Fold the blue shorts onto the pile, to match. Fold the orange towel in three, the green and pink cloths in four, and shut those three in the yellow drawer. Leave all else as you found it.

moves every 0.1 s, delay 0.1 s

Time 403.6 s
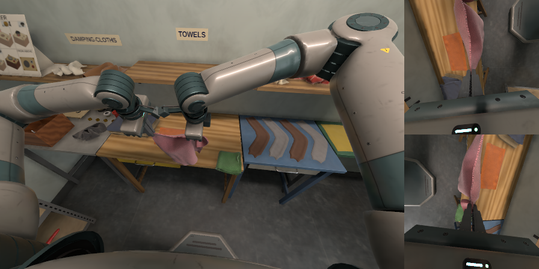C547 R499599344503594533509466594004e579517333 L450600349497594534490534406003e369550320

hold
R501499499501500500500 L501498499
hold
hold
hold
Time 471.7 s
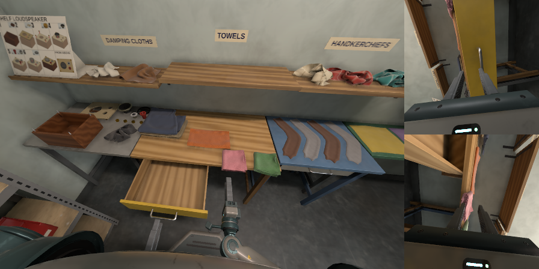C546 R535662326510510599501401510040e601646217 L450679286510510599499600490048e374626222

L495457524497500500500
L497463535496500500500
L499468542496500501500
L501473547496501501500
L503477549495500500503
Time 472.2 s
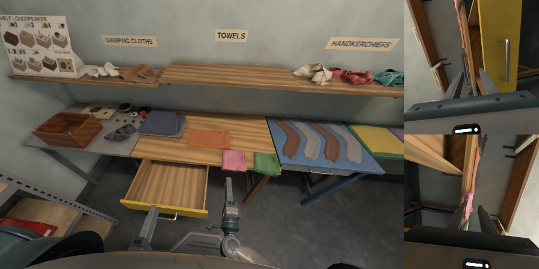C546 R535662326510510599501401510040e601646217 L449666297509515598499599485048e367620227

L505480550492499498500e494497530
L508482552490499496500e497501532
L510484555489498495500e500503536
L512486557488498495500e504507538
L513486559488498495500e508509542
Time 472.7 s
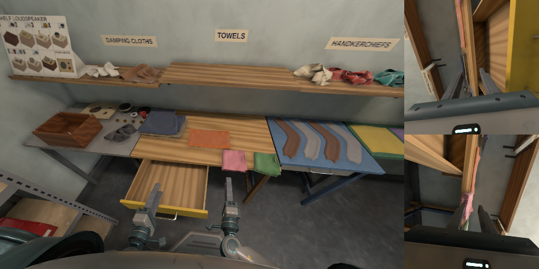C546 R535662326510510599501401510040e601646217 L451659318509526596502596474051e364620238

L515487559488498495503e511510545
L516488559488498495500e514510549
L517489558488498495504
L517490555488498496500
L518490550488499496505
